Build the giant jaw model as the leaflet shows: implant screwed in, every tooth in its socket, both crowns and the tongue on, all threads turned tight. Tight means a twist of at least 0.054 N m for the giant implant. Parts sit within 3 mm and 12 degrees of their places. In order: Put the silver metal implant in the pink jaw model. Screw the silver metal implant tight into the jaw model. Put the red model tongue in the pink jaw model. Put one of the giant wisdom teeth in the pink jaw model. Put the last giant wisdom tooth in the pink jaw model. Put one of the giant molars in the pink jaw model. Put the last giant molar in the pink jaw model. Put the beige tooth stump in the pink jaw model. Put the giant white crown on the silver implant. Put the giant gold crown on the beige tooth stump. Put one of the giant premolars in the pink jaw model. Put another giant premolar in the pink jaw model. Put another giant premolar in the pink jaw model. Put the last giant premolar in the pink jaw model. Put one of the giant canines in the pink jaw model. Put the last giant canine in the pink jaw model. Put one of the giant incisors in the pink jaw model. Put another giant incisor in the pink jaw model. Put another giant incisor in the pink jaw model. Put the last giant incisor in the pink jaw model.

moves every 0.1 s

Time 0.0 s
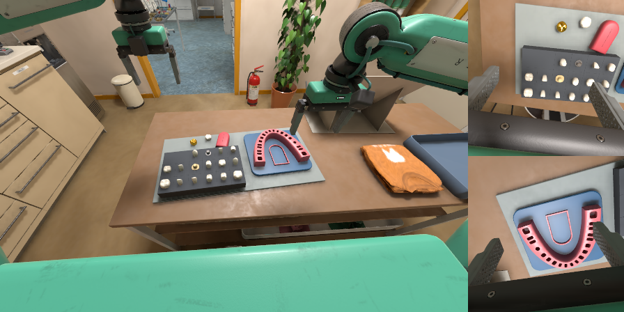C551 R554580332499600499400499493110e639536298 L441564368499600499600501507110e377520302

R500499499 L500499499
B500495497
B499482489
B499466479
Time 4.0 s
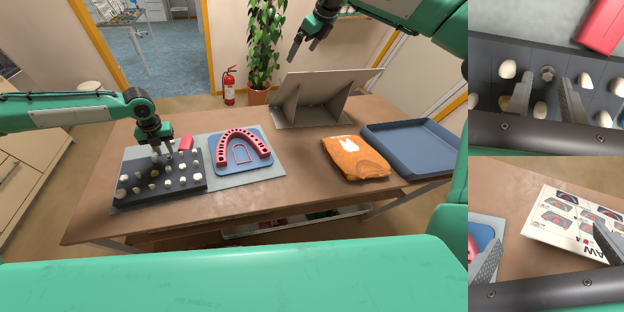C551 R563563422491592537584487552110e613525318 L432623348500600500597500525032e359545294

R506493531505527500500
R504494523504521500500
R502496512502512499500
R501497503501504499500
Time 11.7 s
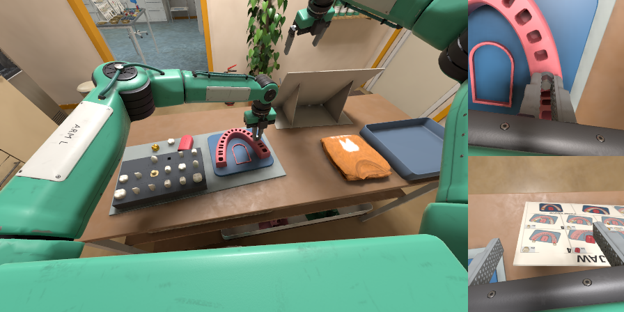C551 R565561430502591542594485529110e603523322 L522625370500600500597500525012e440550331

L500499499500543500500
L500499499501553500500e502507501
L500499499501554500500
L500499499501553500500e500504500
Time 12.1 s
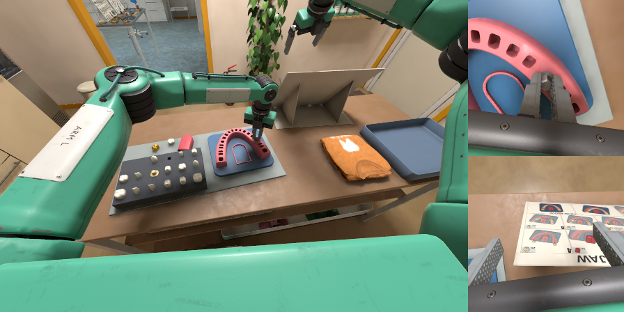C551 R565561430502591542594485529110e603523322 L522625370500600500591500457012e439552331

L500499499500553500500
L500499499500553500500
L500499499501554500500e500505500
L500499499501554500500
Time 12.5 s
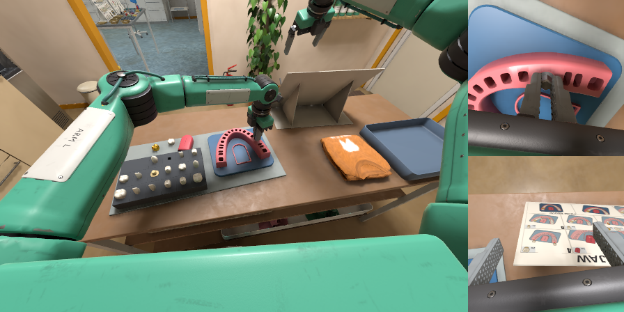C551 R565561430502591542594485529110e603523322 L522625370500600500535500406012e439554332

L500499499501553500500
L500499499500553500500e501506500
L500499499500553500500
L500499499501554500500e501504500
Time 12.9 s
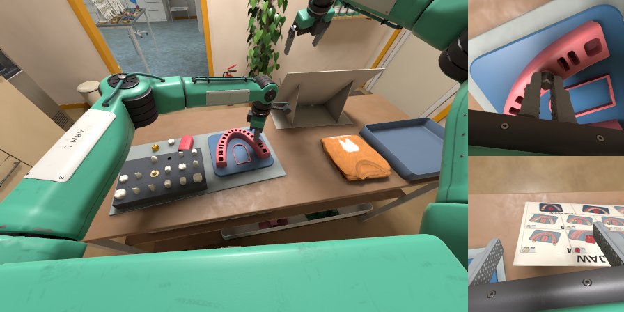C551 R565561430502591542594485529110e603523322 L522625371500600500460500408012e439556332

L500499499501554500500
L500499499501554500500e501503500
L500499499500553500500
L500499499500553500500e502504500
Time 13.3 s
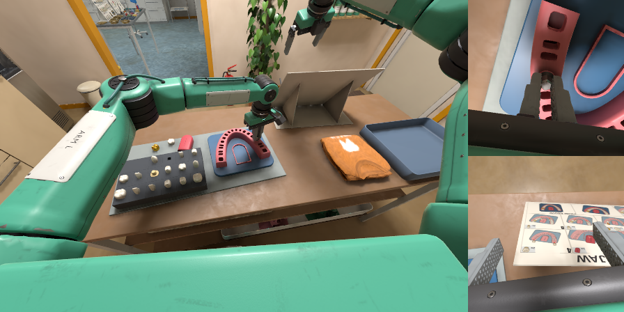C551 R565561430502591542594485529110e603523322 L522625371499600500407499463012e439557332

L500499499501553499500
L500499499501554499500e499504500
L500499499500553500500
L500499499500553500500e503502500
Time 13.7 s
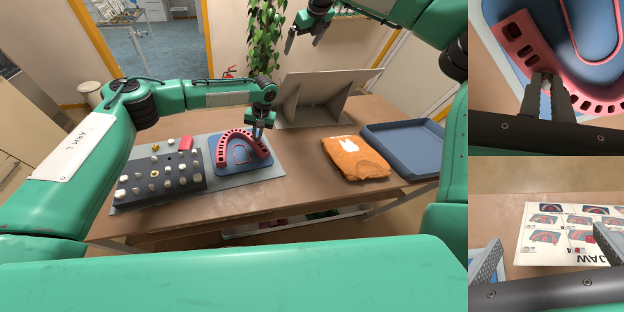C551 R565561430502591542594485529110e603523322 L522625371500600500408500539012e439558332

L500499499500550499500
L500499499501532499500
L499499499501512499500
L499499499500502500500
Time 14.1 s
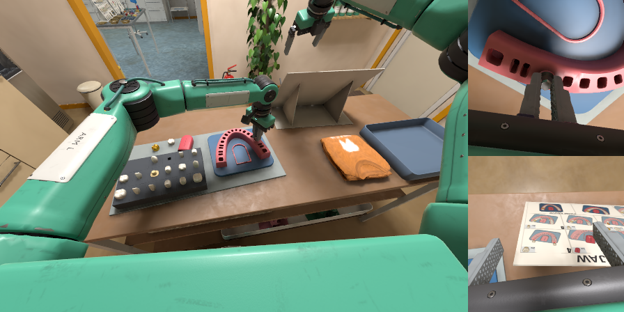C551 R565561430502591542594485529110e603523322 L522625371500600500436500577012e438558332

L500499499500500500500
hold
L500499499500500500516
hold
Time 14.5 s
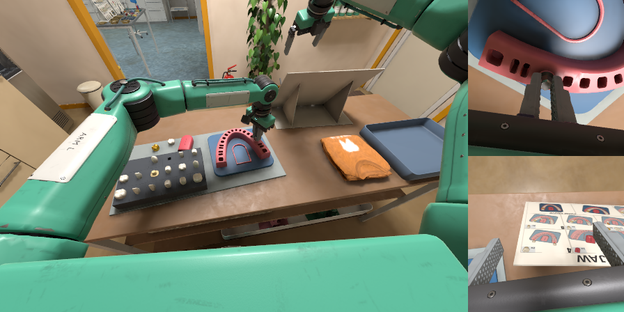C551 R565561430502591542594485529110e603523322 L522625371500600500436500577017e439559332

hold
hold
L498499499500496499500
L498499499500477499500
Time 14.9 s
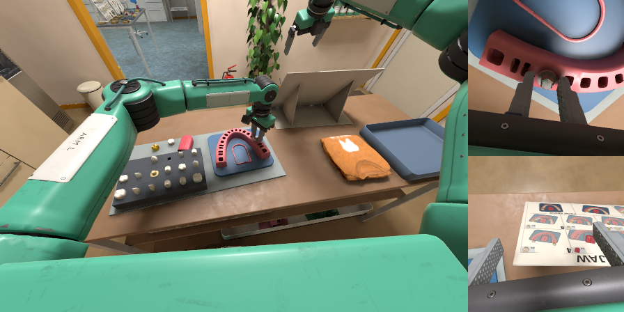C551 R565561430502591542594485529110e603523322 L522625371500600500435500576028e438559332

Re496502503 L499499499500457500500e502498500
L500499499500447500500
L500498499500445500500
L499499498500445500500e503498500
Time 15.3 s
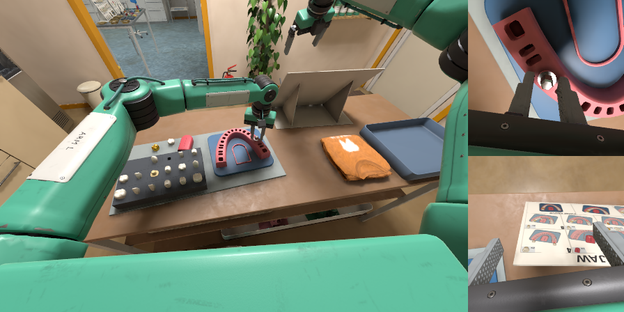C551 R565561430502591542594485529110e603523322 L522625371500600500401500517028e438558332

L499499499500445500500
L499499499500445500500
L499499499499444499500e502498500
L499499499500444499500
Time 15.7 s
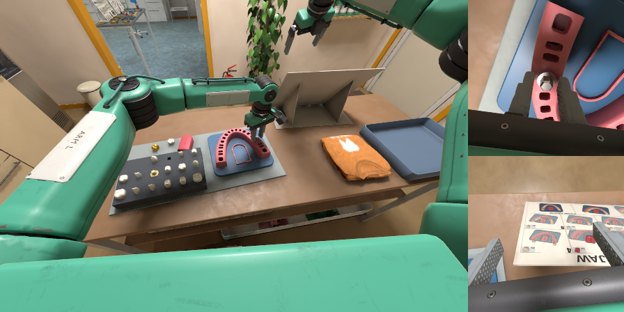C551 R565561430502591542594485529110e603523322 L522625370500600500420500440028e438556332

L499498499500445500500
L499499499499445500500e504499500
L499499499499445500500
L499499499500445500500
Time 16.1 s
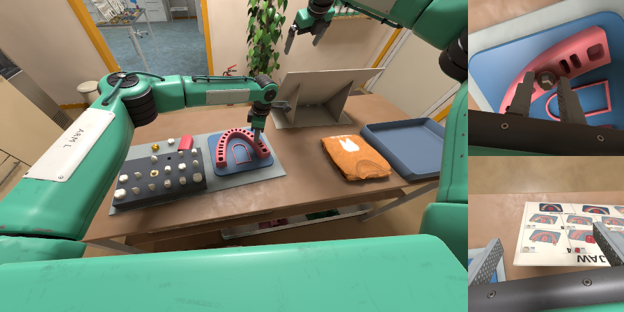C551 R565561430502591542594485529110e603523322 L522625371500600500487500401028e439554332

L499499498500445500500e503498500
L499499499500444500500
L499499499500444499500e502497500
L499499499500444499500
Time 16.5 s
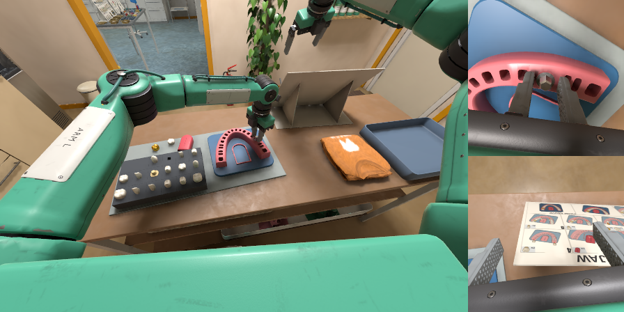C551 R565561430502591542594485529110e603523322 L522625370500600500563500422028e439553332

L499498499500445500500e504498500
L499499499499445500500
L499499499500445499500e503496500
L499499499500445499500
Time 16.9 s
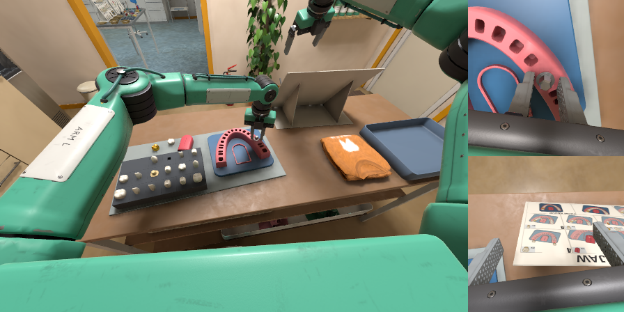C551 R565561430502591542594485529110e603523322 L522625371500600500600500491028e439552331

L499498499500444500500e504494499
L499499499499445500500
L500499499500445499500
L500499499500445499500e502495499
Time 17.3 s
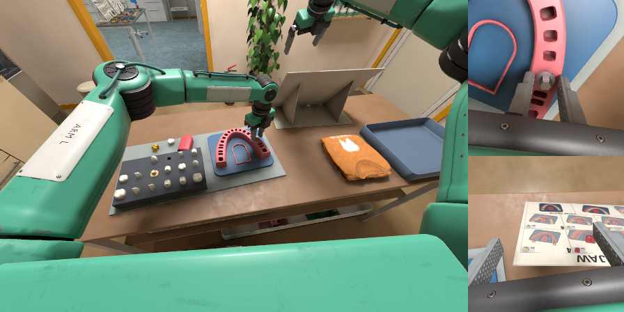C551 R565561430502591542594485529110e603523322 L522625371500600500575500566028e440549331

L499499499500448500500
L499498498500467500500
L499499498500488500500
hold
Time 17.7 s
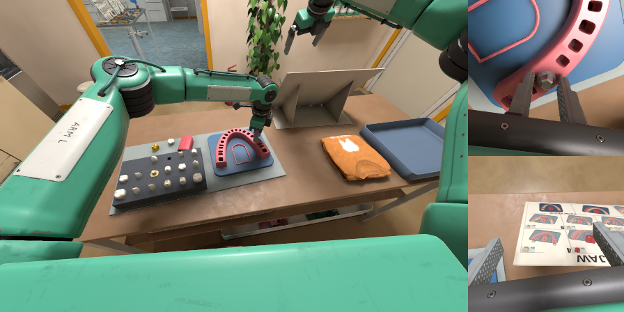C551 R565561430502591542594485529110e603523322 L522625370500600500535500594028e441547331

hold
hold
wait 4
L499499499500500500471
hold
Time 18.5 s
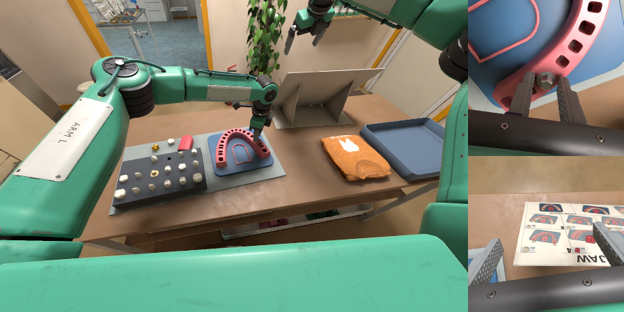C551 R565561430502591542594485529110e603523322 L522625370500600500535500594021e441547331

hold
hold
L499499499500512499500
L499499499500533500500e500504500
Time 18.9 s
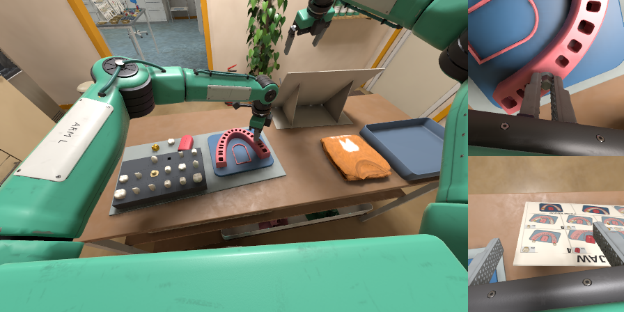C551 R565561430502591542594485529110e603523322 L522625371500600500541500591012e440548331

L499499499501549500500
L499499499501554500500
L499499499500555500500e500510501
L499499499500555500500
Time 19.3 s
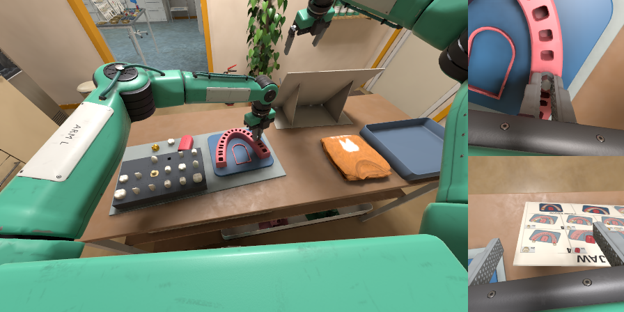C551 R565561430502591542594485529110e603523322 L522625370500600500592500539012e440550331

L499499499501555500500e501507501
L499499499501555500500
L499499499501556500500e500504500
L499499499500555500500
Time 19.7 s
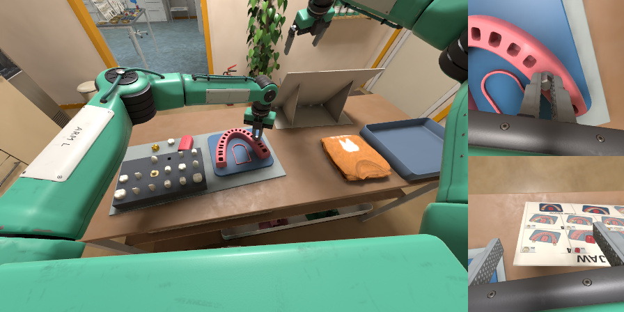C551 R565561430502591542594485529110e603523322 L522625370500600500592500461012e439552331

L499499499500555500500
L499499499501555500500e502506501
L499499499501556500500
L499499499501555500500e500504500
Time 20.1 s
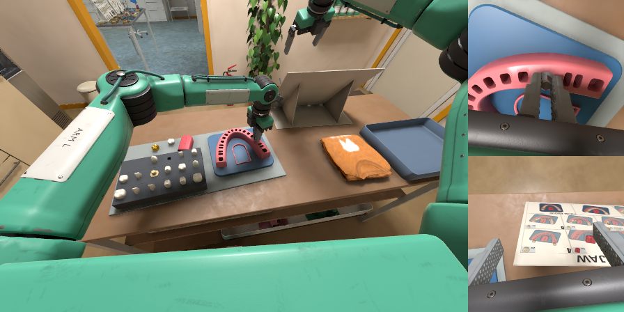C551 R565561430502591542594485529110e603523322 L522625370500600500536500407012e439554332

L499499499501555500500
L499499499501555500500
L499499499501555500500e501503500
L499499499501555500500
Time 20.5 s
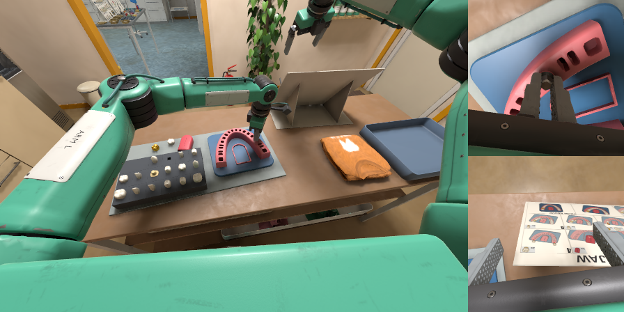C551 R565561430502591542594485529110e603523322 L522625370500600500458500409012e438556332

L499499499501555500500
L499499499501556500500e503505501
L499499498501556500500
L499499498501556500500
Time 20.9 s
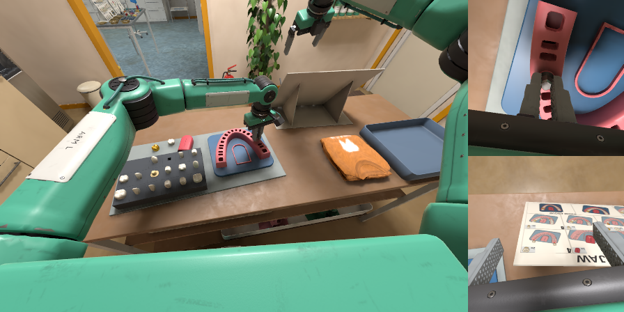C551 R565561430502591542594485529110e603523322 L522626370500600500405500468012e438558332

L499499498501556500500e501503500
L499499498500555500500
L499499498500555500500
L499499498501555500500e501503500
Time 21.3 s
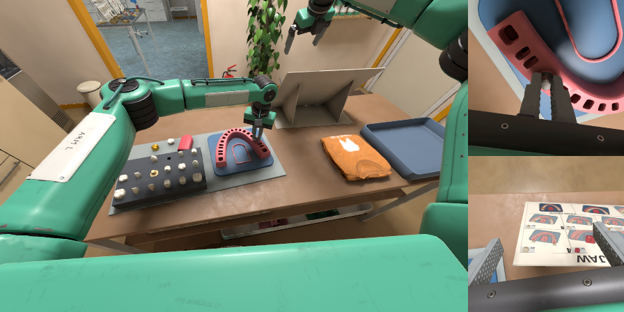C551 R565561430502591542594485529110e603523322 L522625370500600500411500546012e438558332

L499499498501543500500
L499499499500522500500
hold
hold
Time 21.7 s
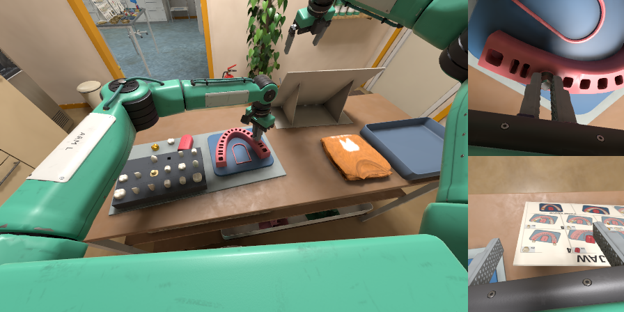C551 R565561430502591542594485529110e603523322 L522625371500600500436500577012e438558332

hold
L499499498500500500516
hold
hold
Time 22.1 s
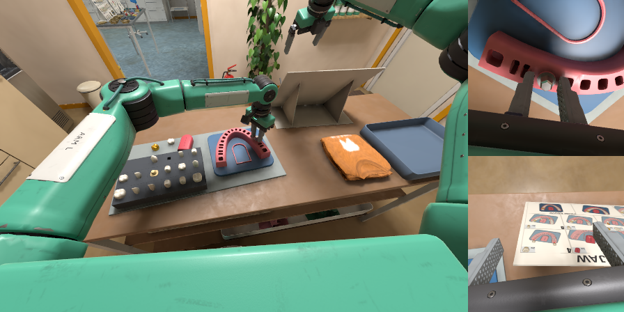C551 R565561430502591542594485529110e603523322 L522625370500600500436500577028e438558332

hold
L499499499500488500500
L499499499500467500500e502500500
L499499499500451500500
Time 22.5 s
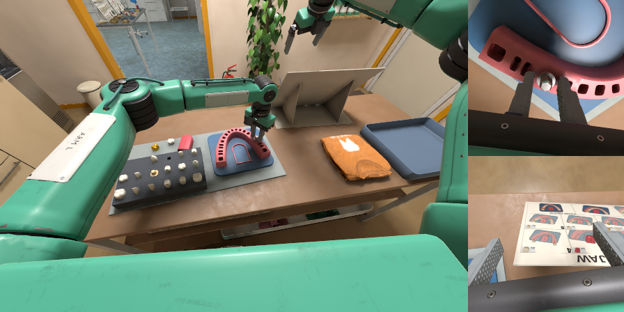C551 R565561430502591542594485529110e603523322 L522626370500600500421500561028e438558332

L499499499500445500500e503498500
L499499499500444500500
L500498500500444500500e502497499
L500499499499444499500
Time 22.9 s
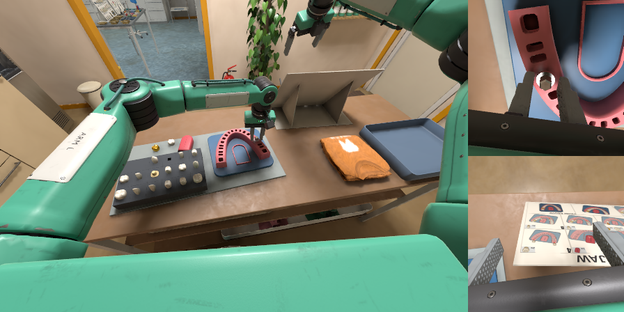C551 R565562430502591542594485529110e603523322 L522626370500600500401500486028e438558332

L499499499499444500500e501498499
L498499499500445500500
L499498499500445500500
L499499498500445500500e503499500
